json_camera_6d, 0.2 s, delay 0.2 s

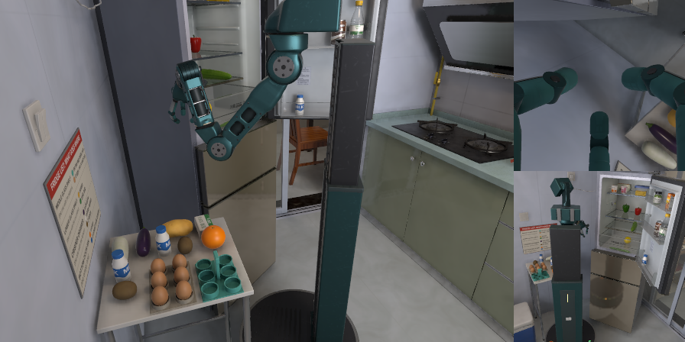R -277 -206 1249, -16 69 70, 29 71 -64, 45, tips 0 -30 153, 27 15 152, -27 15 153. Base. Camera 1529, -2 -91 -42
{"arm": {"position": [-0.277, -0.206, 1.249], "rotation": [0.945, -0.098, 0.313, 0.286, 0.713, -0.640], "gripper": 0.045, "thumb": [0.000, -0.030, 0.153], "index": [0.027, 0.015, 0.152], "middle": [-0.027, 0.015, 0.153]}, "base": [0.000, 0.000, 0.000]}

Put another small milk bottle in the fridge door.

{"arm": {"position": [-0.319, -0.128, 1.194], "rotation": [0.866, -0.270, 0.421, 0.494, 0.591, -0.638], "gripper": 0.045, "thumb": [0.000, -0.030, 0.153], "index": [0.026, 0.015, 0.152], "middle": [-0.026, 0.016, 0.153]}, "base": [0.000, 0.000, 0.000]}
